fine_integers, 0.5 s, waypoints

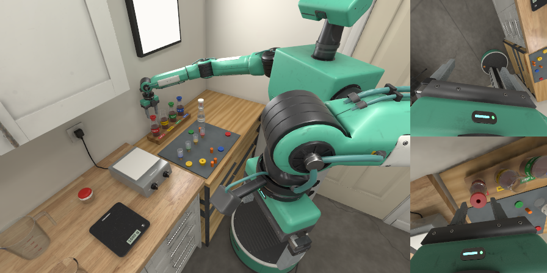R 689 -584 209, 0 0 -100, -85 -53 0, 56. L 542 450 589, 0 0 -100, 0 -100 0, 110. Base. Camera 689 583 932, -23 -74 -64, -95 30 -1
68863,-58400,20898,27503,-15178,25,5584,54183,44963,58877,31412,-1,-29,11000,0,0,0

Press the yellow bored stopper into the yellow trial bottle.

63154,-49922,22067,27508,-15172,14,5584,54100,44971,58902,31417,0,-26,11000,0,0,-2
